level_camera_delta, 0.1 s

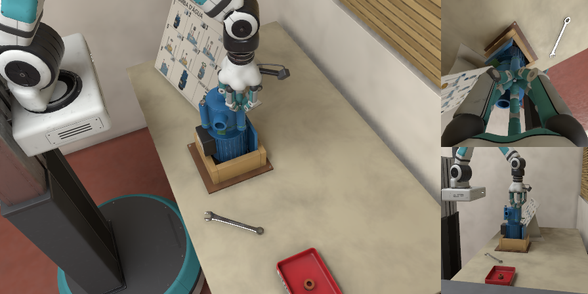R -7 697 690, -5 100 4, -93 -3 -36, 10, tips 0 -13 147, 12 -5 147, 7 11 147, -7 10 147, -11 -3 146. Base. Camera 973, -6 78 62, 100 8 0

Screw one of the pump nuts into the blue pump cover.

R499502500499519501490t500503499i496505498m496497498r502495498l504500498 B500500500
